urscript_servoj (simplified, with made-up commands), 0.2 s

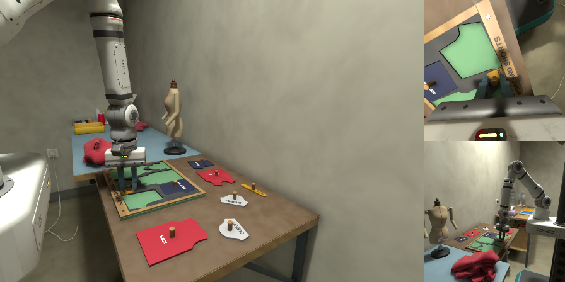R joints -42 43 129 -1 7 152, 352 259 29, 1 0 -100, -94 33 0, 24. Torso joints 578. Base. Camera 228 -401 336, 53 81 -24, 84 -55 2
servoj([-0.7266, 0.7545, 2.2522, -0.0106, 0.1274, 2.6472])
rq_move(200)
set_torso([0.578])
set_base([0.000, 0.000, 0.0000])

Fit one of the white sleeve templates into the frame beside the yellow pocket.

servoj([-0.7266, 0.7274, 2.2594, -0.0092, 0.1471, 2.6458])
rq_move(181)
set_base([0.000, 0.000, -0.0001])
